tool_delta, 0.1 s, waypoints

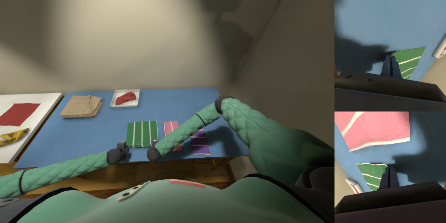R -82 846 326, -3 82 57, 4 57 -82, 2. L -311 845 312, -2 82 57, -5 -57 82, 3. Base. Camera 1667, 0 79 61, 100 0 0

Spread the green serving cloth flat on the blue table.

R501500497500501500520 L501499499501501500519 B500500500
